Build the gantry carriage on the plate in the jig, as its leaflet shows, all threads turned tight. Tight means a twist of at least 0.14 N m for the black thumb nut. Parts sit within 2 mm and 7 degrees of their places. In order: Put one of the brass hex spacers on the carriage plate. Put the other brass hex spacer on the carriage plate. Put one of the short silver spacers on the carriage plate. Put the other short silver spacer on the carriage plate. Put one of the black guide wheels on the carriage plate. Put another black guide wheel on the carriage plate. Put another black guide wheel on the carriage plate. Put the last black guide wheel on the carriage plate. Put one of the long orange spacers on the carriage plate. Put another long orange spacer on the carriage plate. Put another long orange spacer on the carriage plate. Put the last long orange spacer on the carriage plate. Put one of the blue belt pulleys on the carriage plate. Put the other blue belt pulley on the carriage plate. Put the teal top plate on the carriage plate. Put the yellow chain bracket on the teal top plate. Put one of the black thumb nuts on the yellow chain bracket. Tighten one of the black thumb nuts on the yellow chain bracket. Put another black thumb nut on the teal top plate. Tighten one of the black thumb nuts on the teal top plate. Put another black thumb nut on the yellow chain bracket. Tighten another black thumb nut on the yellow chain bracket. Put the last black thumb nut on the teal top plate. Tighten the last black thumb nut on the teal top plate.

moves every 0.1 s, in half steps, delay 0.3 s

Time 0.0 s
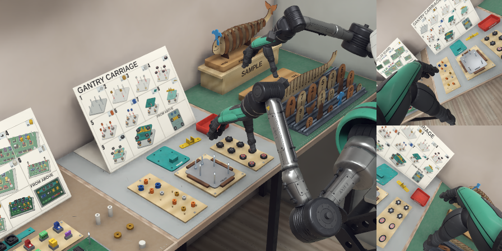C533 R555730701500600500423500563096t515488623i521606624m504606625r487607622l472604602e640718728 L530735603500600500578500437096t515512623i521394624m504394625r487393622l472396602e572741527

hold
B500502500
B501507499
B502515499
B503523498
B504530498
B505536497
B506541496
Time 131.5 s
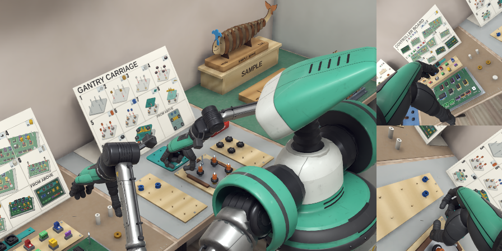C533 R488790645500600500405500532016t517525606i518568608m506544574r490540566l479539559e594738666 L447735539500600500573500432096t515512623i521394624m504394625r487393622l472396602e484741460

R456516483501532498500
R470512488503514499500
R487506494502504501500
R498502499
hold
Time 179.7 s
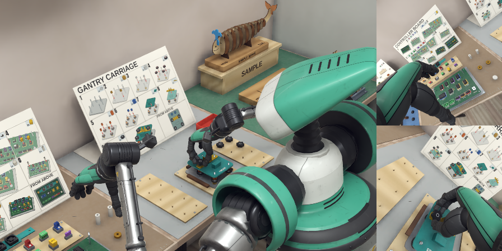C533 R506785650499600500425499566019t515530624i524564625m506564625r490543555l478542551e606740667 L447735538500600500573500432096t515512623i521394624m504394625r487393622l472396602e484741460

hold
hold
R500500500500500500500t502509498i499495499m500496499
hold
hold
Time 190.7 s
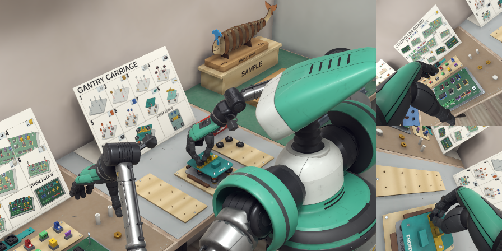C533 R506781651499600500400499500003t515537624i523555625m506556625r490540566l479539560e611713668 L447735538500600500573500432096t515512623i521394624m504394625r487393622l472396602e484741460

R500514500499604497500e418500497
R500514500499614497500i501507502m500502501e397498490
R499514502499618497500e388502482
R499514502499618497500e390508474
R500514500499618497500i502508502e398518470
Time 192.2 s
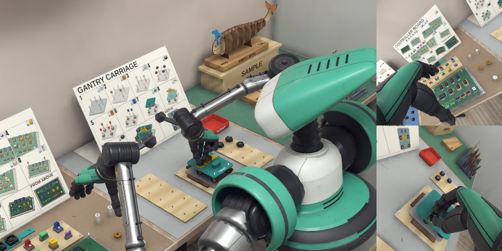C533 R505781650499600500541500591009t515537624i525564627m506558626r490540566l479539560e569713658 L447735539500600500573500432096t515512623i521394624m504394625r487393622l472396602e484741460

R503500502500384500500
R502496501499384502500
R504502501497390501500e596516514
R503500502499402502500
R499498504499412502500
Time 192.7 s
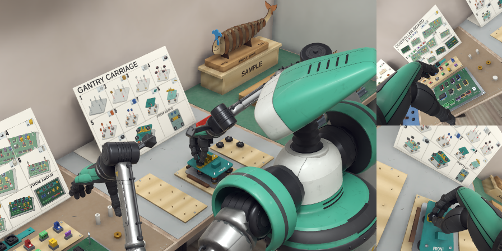C533 R506781650501600500438500579005t515537624i524557625m506556625r490540566l479539560e593708666 L447735539500600500573500432096t515512623i521394624m504394625r487393622l472396602e484741460

R499500504497420501500e531506501
R498498503497426501500
R498498503499428502500
R499502504500426500500e493544507
R499500504500422500500
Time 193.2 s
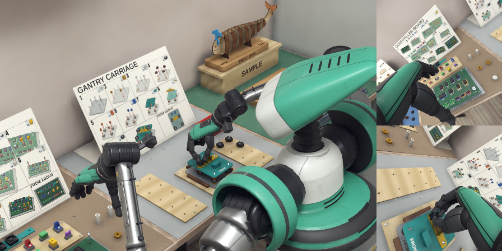C533 R507781650500600500400500504005t515537624i524557625m506556625r490540566l479539560e611711667 L447735539500600500573500432096t515512623i521394624m504394625r487393622l472396602e484741460

R499500502498418499500
R497496501500408500500
R498502499500396500500e421522496
R497500501497386501500
R497500501498382499500e390510478
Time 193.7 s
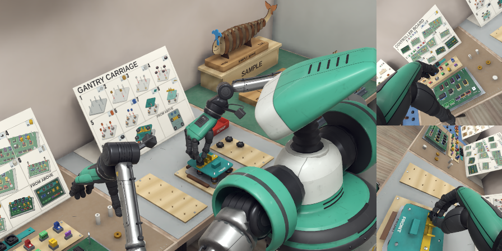C533 R506781652501600501423501437005t515537624i524557625m506556625r490540566l479539560e607720669 L447735539500600500573500432096t515512623i521394624m504394625r487393622l472396602e484741460

R498502499500384500500
R496500499503384499500e395500460
R498500499503408499500
R500498500501456498500
R502500501501488498500
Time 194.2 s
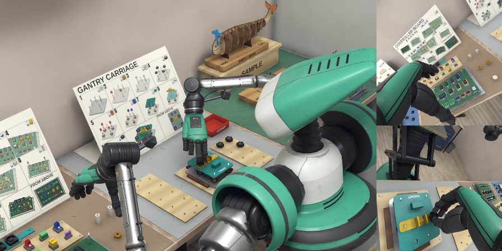C533 R506781651499600500517500401005t515537624i524557625m506556625r490540566l479539560e582724665 L447735539500600500573500432096t515512623i521394624m504394625r487393622l472396602e484741460

hold
hold
R500510500503502499500
R500518500503510499500
R502514501502548501500e537504520
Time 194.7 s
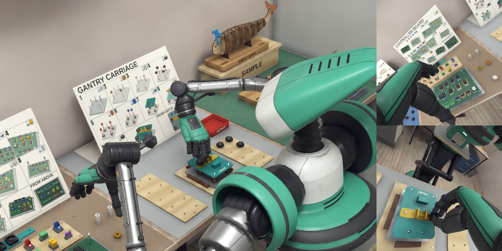C533 R506781651499600500547500412005t515537624i524557625m506556625r490540566l479539560e571724660 L447735539500600500573500432096t515512623i521394624m504394625r487393622l472396602e484741460

R501512503502592501500i500500501e578502534
R501512506500614500500e600500537
R501512506500618500500i499502502e609496530
R502514504500618500500m500501501e610490522
R502514504500616500500e599484512
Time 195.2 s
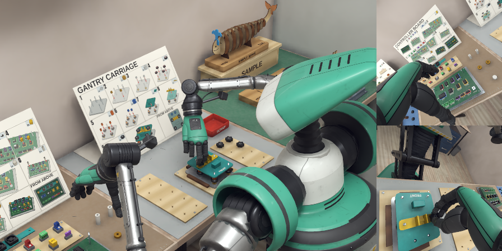C533 R506782651500600502503502400004t515537624i524555625m506556625r490540566l479539560e579724664 L447735538500600500573500432096t515512623i521394624m504394625r487393622l472396602e484741460

R502514504501604503500e579472504
R502514504501592503500i500503501e556466498
R502514504500584500500e537462495
R502514504500580500500i501503501e520464494
R502516504501576498500i501503501e511492498
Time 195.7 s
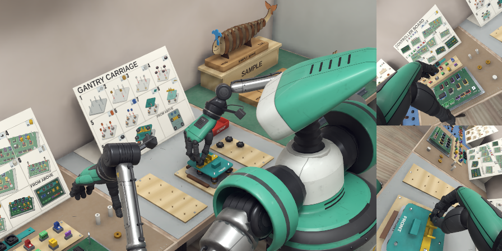C533 R506782651500600501416500445004t515537624i523555625m506556625r490540566l479539560e605719669 L447735538500600500573500432096t515512623i521394624m504394625r487393622l472396602e484741460

R503516502499574497500i501504501e503518502
R503514502499580497500e491520503
R503514502501584498500e470510502
R502516501501592498500e447502501
R502516501499604497500i501504501e423496498
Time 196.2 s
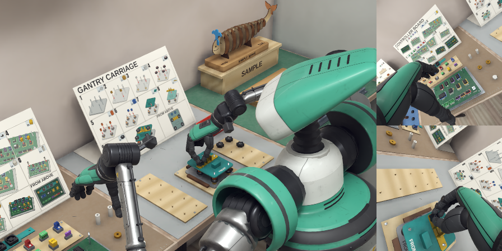C533 R506782650500600499401500514004t515537624i524555625m506557625r490540566l479539560e611715668 L447735538500600500573500432096t515512623i521394624m504394625r487393622l472396602e484741460

R502514501499614497500e401498491
R502514501499618497500e388504482
R502514501501618498500i500505501e392508475
R500514500499618497500e398520470
R501514498499618497500e402504460
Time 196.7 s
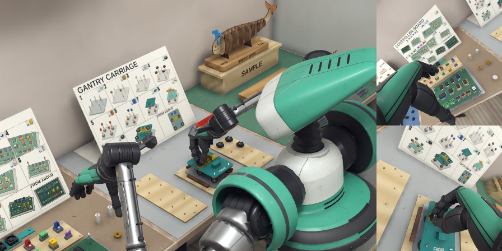C533 R506782650499600499453500588004t515537624i524555625m506556625r490540566l479539560e596714667 L447735538500600500573500432096t515512623i521394624m504394625r487393622l472396602e484741460

R501514498499618497500i501506502e416490457
R500510500499600497500e439498465
R500500500498554499500m500502501e470504483
R503496499498498499500
R503496502500440500500
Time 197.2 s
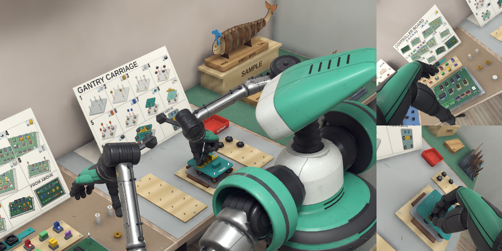C533 R505782650499600500556501583004t515537624i523556625m506556625r490540566l479539560e570714658 L447735538500600500573500432096t515512623i521394624m504394625r487393622l472396602e484741460

R503498502499402502500e557468525
R504498501499386502500i500497499m500499500
R504498498500384500500i500496499
R503500499500384500500e597490530
R502500501500384500500i500498500
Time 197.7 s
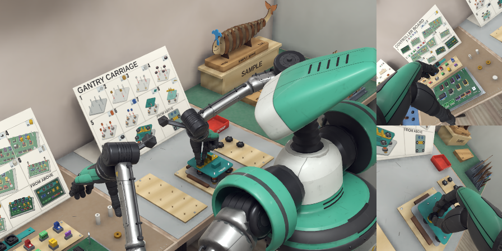C533 R506781650499600499521501598007t515537624i524561627m506557626r490540566l479539560e573711659 L447735539500600500573500432096t515512623i521394624m504394625r487393622l472396602e484741460

R502498501500384500500e608506520
R503498502499390502500
R502498504499402502500
R501500503497412501500e549506501 Le500498500
R499500504497420501500
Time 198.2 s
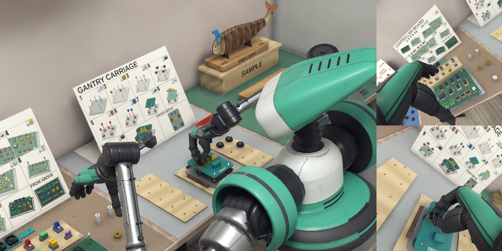C533 R506781650501600500423501564005t515537624i524557626m506556625r490540566l479539560e599709667 L447735539500600500573500432096t515512623i521394624m504394625r487393622l472396602e484741460

R498498503499426502500
R498500503499428502500
R498498503499426502500e491540506
R499500504498418499500
R501502503498412499500
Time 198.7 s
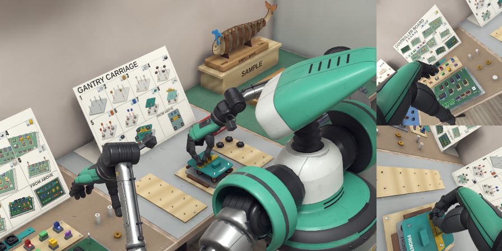C533 R507781651501600501400501491005t515537624i524557626m506556625r490540566l479539560e611712667 L447735539500600500573500432096t515512623i521394624m504394625r487393622l472396602e484741460

R497498501500402500500
R497500501500390500500e415524495
R498500499500384500500
R497500498500382500500e391510477
R497500498500382500500
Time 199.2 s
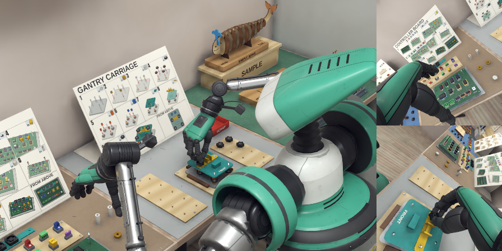C533 R506781652501600501439501421005t515537624i524557626m506556625r490540566l479539560e603722669 L447735539500600500573500432096t515512623i521394624m504394625r487393622l472396602e484741460

R497500501501384498500e393498459
R500500500501418498500
R500498500501466498500
hold
R502500501503500499500
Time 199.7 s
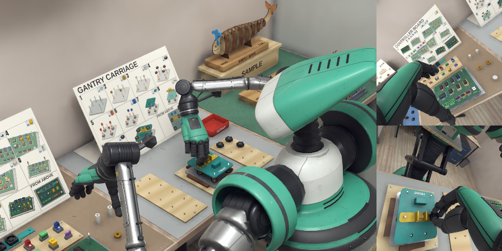C533 R505781651499600500539500408005t515537624i524557626m506556625r490540566l479539560e575725662 L447735539500600500573500432096t515512623i521394624m504394625r487393622l472396602e484741460

hold
hold
R500506500
R499514502
R499514502500534500500
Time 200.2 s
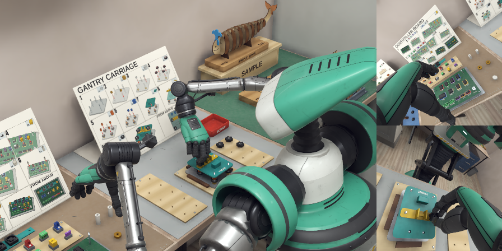C533 R506781651499600501546501411005t515537624i524557626m506556625r490540566l479539560e572724660 L447735539500600500573500432096t515512623i521394624m504394625r487393622l472396602e484741460

R501514503502580501500e566506531
R502514504502608501500i499501500e596500539
R502514504500618500500m500501500e611496534
R501514506500620500500e611492524
R501514506500618500500e603486514
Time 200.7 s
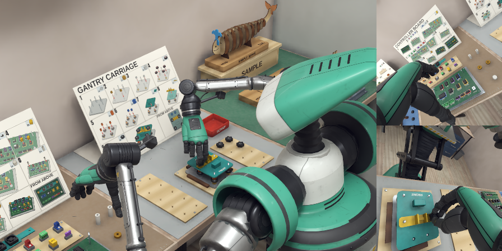C533 R506782651500600502510502401004t515537624i524555625m506556625r490540566l479539560e578725663 L447735538500600500573500432096t515512623i521394624m504394625r487393622l472396602e484741460

R502514504501608503500e587478506
R502514504501594503500i500501501m500501501e562468500
R502514504500586500500i500502501e545462496
R502514504500582500500e525466495
R502514504500576500500m500502501
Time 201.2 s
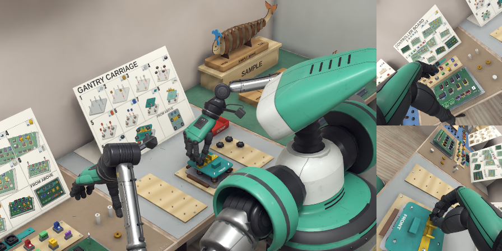C533 R506782651500600501419500441004t515537624i523555625m506556625r490540566l479539560e604721669 L447735538500600500573500432096t515512623i521394624m504394625r487393622l472396602e484741460

R503514502499574497500i500503501e506496499
R503514502499578497500
R503514502501584498500i500503501
R502514501501590498500
R502514501499600497500e432494499
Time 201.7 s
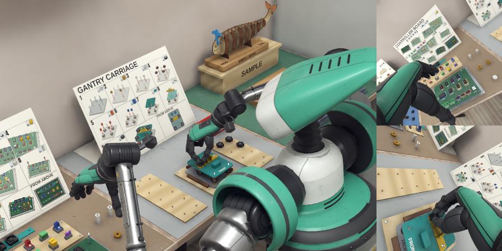C533 R506782650500600500400500509004t515537624i523556625m506556625r490540566l479539560e611713668 L447735538500600500573500432096t515512623i521394624m504394625r487393622l472396602e484741460

R501514503498612499500i501503501e406492491
R501514503499618497500m501502501e389500483
R500514500499618497500m501502501e389504476
R500514500499618497500e395514470
R500514500499618497500i501505502e403520466
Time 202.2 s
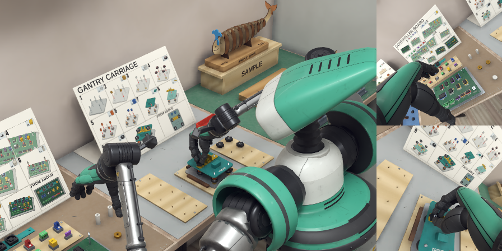C533 R506782650498600499447500585004t515537624i523555625m506556625r490540566l479539560e597712667 L447735538500600500573500432096t515512623i521394624m504394625r487393622l472396602e484741460

R501514498499618497500e411496457
R500512500499610497500i501506502m500502502e429492459
R500504500499568497500e461496475
R503496499498518499500
R503496502500460500500i501505501
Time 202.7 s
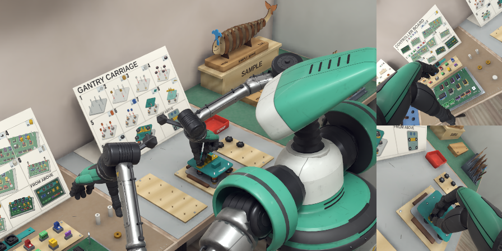C533 R505782650498600500551501586004t515537624i524555625m507557625r490540566l479539560e571712659 L447735538500600500573500432096t515512623i521394624m504394625r487393622l472396602e484741460

R503498502500414500500i500501500
R503498499500394500500i499497499m500500499e565470528
R504498498500390500500i499496499m500499499
R503498499500390500500
R502500501499390502500e599494528
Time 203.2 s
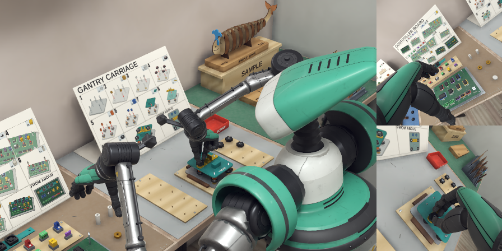C533 R506782650500600499529501596007t515537624i524560626m507558627r490540566l479539560e571709658 L447735539500600500573500432096t515512623i521394624m504394625r487393622l472396602e484741460

R502500501497390501500
R502498501498392499500
R503498502500398500500e584512510
R502500504499404502500
R501500503497414501500
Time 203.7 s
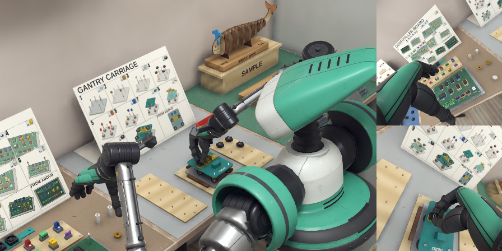C533 R506781650501600499433501574005t515537624i524557626m507557626r490540566l479539560e595706665 L447735539500600500573500432096t515512623i521394624m504394625r487393622l472396602e484741460

R499502504497424501500
R498500506499428502500
R497498505499428502500e501532506
R498498503499424502500e492560509
R499500502500420500500e485572509
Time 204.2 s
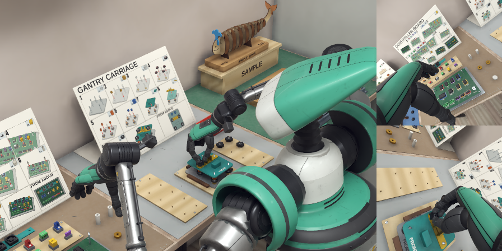C533 R507781651501600500400501501005t515537624i524557626m507557626r490540566l479539560e610709667 L447735539500600500573500432096t515512623i521394624m504394625r487393622l472396602e484741460

R501500503500412500500
R499500502498398499500
R497500501500390500500
R496500499500388500500
R496500499500388500500e394506476
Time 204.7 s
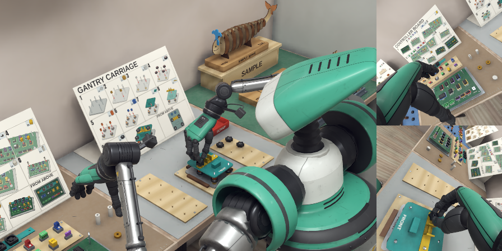C533 R506781652501600501427501431005t515537624i524557626m507557626r490540566l479539560e606723669 L447735539500600500573500432096t515512623i521394624m504394625r487393622l472396602e484741460

R498500499500390500500e396490468
R498500499501422498500
R500498500
R502500501503494499500
hold
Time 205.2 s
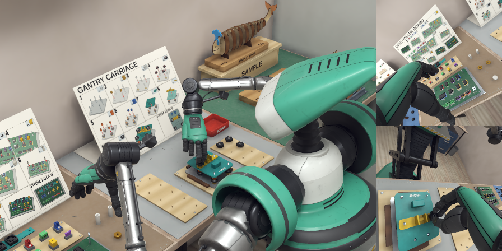C533 R505781651499600500519500402005t515537624i524557626m507557626r490540566l479539560e580726664 L447735539500600500573500432096t515512623i521394624m504394625r487393622l472396602e484741460

hold
R500506500
R500516500
R502516501500534500500
R502514501501580498500e572500525
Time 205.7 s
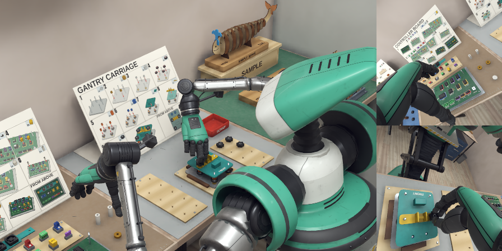C533 R506781651499600501526501403005t515537624i524557626m507557626r490540566l479539560e577726663 L447735539500600500573500432096t515512623i521394624m504394625r487393622l472396602e484741460

R502514504500608500500e602494530
R502514504500618500500e611490524
R502514504500618500500m500501501e604486515
R502514504500614500500i501503501e594476506
R502514504500604500500e567470500
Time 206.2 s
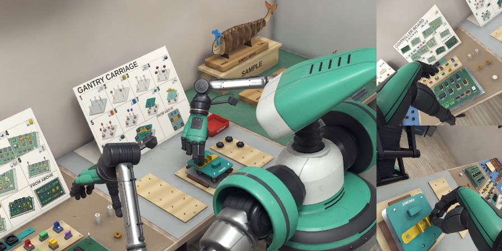C533 R506782651500600501467501406004t515537624i523555625m507556625r490540566l479539560e589726667 L447735538500600500573500432096t515512623i521394624m504394625r487393622l472396602e484741460

R503512502500588500500i501504501e543468497
R503512502500578500500m499502501e527468496
R503514502500576500500i500504502e512476496
R504514501499576497500i500504502e504502501
R504514501499576497500i501505502m500502501
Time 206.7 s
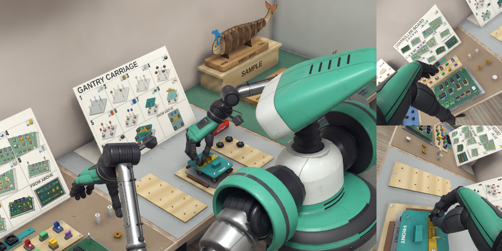C533 R506782651500600501404500471004t515537624i524555625m506556625r490540566l479539560e609718668 L447735538500600500573500432096t515512623i521394624m504394625r487393622l472396602e484741460

R502514501499584497500
R502514501499594497500
R500514500501604498500m501501501e425498499
R500514500501612498500i501505502e403494492
R500514500498618499500i501506502m501501501e388502482
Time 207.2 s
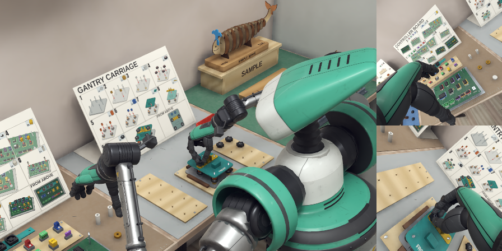C533 R506782650500600500409500542004t515537624i524555625m506557625r490540566l479539560e609716668 L447735538500600500573500432096t515512623i521394624m504394625r487393622l472396602e484741460

R499514502498618499500e389510476
R499514502499618497500e395520470
R500514500499618497500i501507502e404498461
R500512500499604497500i501508502e417482458
R500502500499560497500e457482474
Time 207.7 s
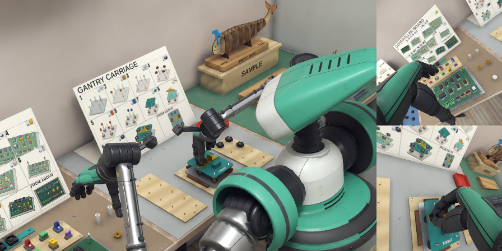C533 R506782650498600499492501600003t515537624i524554625m506556625r490540566l479539560e585716665 L447735538500600500573500432096t515512623i521394624m504394625r487393622l472396602e484741460

R502496501499506497500i501508502
R503496502500448500500
R503498502499406502500i500499499m500499499
R504498501500388500500i499495498e586476532
R503498499500386500500i499495499
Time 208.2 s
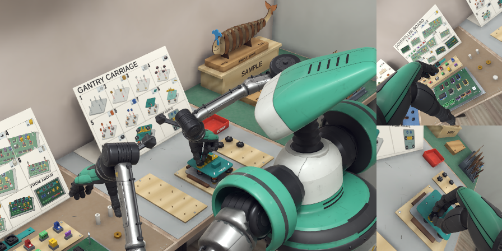C533 R505782650500600500541501591008t515537624i524562627m507558626r490540566l479539560e570713658 L447735539500600500573500432096t515512623i521394624m504394625r487393622l472396602e484741460

R503498499500386500500e601496525
R502498501500388500500
R502500501497390501500e597510513
R502498501497394501500
R502498504499406502500
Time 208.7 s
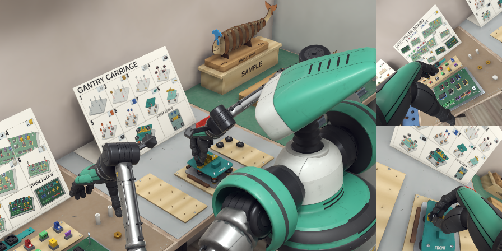C533 R506782650501600500442501581005t515537624i523557626m507557625r490540566l479539560e592709666 L447735538500600500573500432096t515512623i521394624m504394625r487393622l472396602e484741460

R499498504499418502500
R498500503499424502500e519502500
R498500503499426502500
R498498503499428502500e497536505
R499500502497426501500e487566508
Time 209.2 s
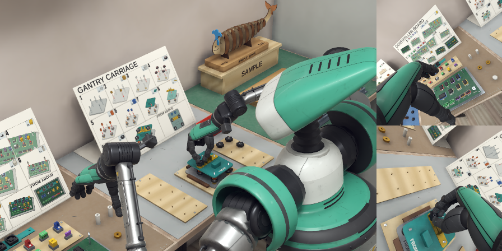C533 R507781651501600501400501506005t515537624i523557626m507557625r490540566l479539560e610712668 L447735539500600500573500432096t515512623i521394624m504394625r487393622l472396602e484741460

R501500503498414499500e470574506
R499500502500402500500
R497500501500394500500
R497500501500388500500
R497500501500386500500
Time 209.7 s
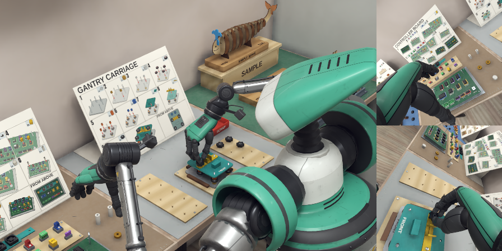C533 R506781652501600501422501437005t515537624i523557626m507557625r490540566l479539560e607724669 L447735539500600500573500432096t515512623i521394624m504394625r487393622l472396602e484741460

R497500498500388500500e394494472
R498500499500424500500
R499498502503470499500
R502500501503494499500
hold
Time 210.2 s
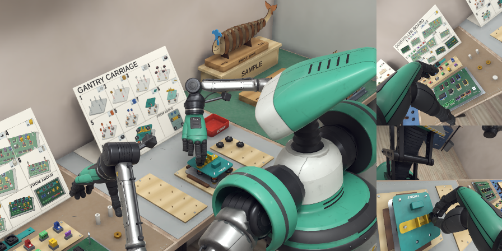C533 R505782651499600500511500401005t515537624i523557626m507557625r490540566l479539560e583729665 L447735539500600500573500432096t515512623i521394624m504394625r487393622l472396602e484741460

R502500501501500498500
R500506500
R500516500500504500500
R500514500500538500500e533500512
R502514501503580499500e573498524
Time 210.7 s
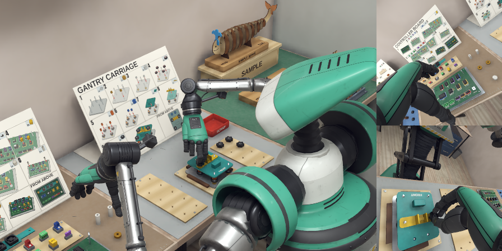C533 R506782651499600501517501402005t515537624i523557626m507557625r490540566l479539560e579728664 L447735539500600500573500432096t515512623i521394624m504394625r487393622l472396602e484741460

R502512504503604499500m499500500e601498525
R502512504500612500500e607494519
R502512504499610502500i501503501e598486511
R502514504500606500500m500500501e580480505
R502514504500598500500e562478500
